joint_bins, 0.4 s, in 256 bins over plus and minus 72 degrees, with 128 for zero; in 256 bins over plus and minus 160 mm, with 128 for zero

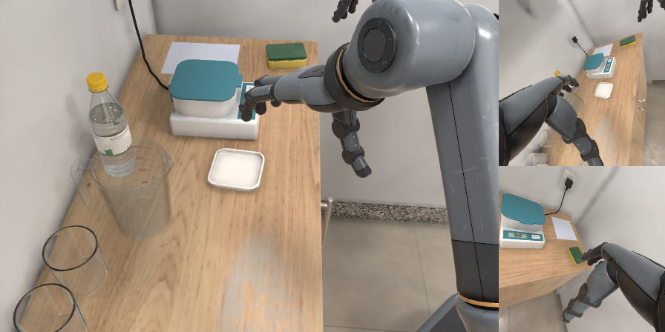R joints 96 32 -64 81 -116 88 -113, 574 95 1060, 0 0 -100, 100 0 0, 96, tips 17 -13 122, 29 106 124, 6 107 125, -18 107 121. L joints -24 71 68 130 92 -100 20, 357 465 1138, 0 0 -100, -100 -2 0, 96, tips 17 34 108, 31 -124 111, 6 -127 111, -20 -126 108. Torso joints 591. Camera 72 800 1549, 53 -44 -73, -64 -77 -1

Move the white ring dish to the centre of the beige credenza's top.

128 128 128 128 128 128 128 255 128 128 128 128 128 128 128 128 128 128 128 128 124 137 100 131 102 151 154 255 128 125 131 128 128 129 128 128 129 128 130 130 128
